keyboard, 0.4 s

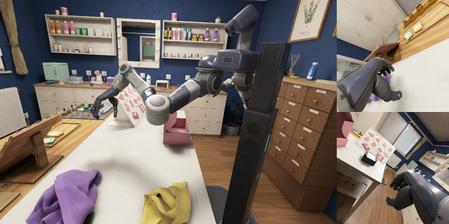R 404 277 1386, -42 91 4, -90 -42 8, 28, tips 15 26 124, 21 69 125, 4 68 125, -12 69 121, -28 71 109. L -288 269 714, 9 97 -23, 93 0 36, 63, tips 15 -8 124, 21 -86 125, 4 -86 125, -12 -86 121, -27 -88 109. Base. Camera 1251, 1 32 95, 100 -5 0

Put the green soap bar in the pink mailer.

B 93 57 0.1
